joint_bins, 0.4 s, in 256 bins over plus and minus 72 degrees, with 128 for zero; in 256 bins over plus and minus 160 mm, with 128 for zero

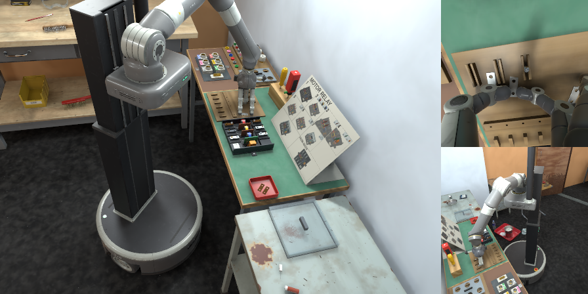R joints -88 70 -26 89 40 38 85, 265 534 12, 0 0 -100, 50 -87 0, 7, tips 0 -18 158, 30 119 162, 0 13 160, -30 121 160. Torso joints 922. Base. Camera 702 -803 1081, -26 65 -72, 89 45 9

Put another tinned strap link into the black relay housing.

128 126 127 129 127 129 128 0 128 129 128 128 122 132 128 128 128 128 123 131 128 128 128 128
